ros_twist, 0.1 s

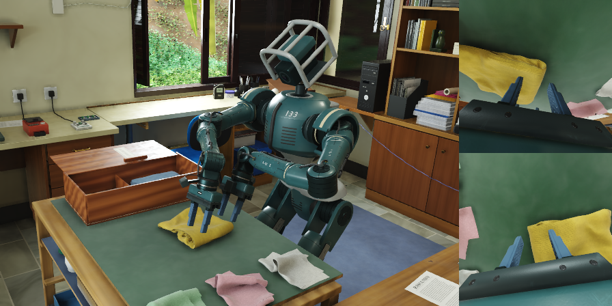R 561 137 82, 30 6 -95, 16 -99 -1, 52. L 432 117 77, 43 7 -90, -15 99 1, 50. Base. Camera 1239 1235 764, -55 -77 -32, -82 58 3

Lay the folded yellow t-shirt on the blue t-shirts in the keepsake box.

right_twist: {linear: {x: 0.006, y: 0.001, z: -0.085}, angular: {x: -0.09, y: -0.06, z: 0.01}}
right_gripper: {position: 0.052}
left_twist: {linear: {x: 0.007, y: 0.008, z: -0.083}, angular: {x: 0.00, y: 0.00, z: 0.00}}
left_gripper: {position: 0.050}
cmd_vel: {linear: {x: 0.000, y: 0.000}, angular: {z: 0.00}}
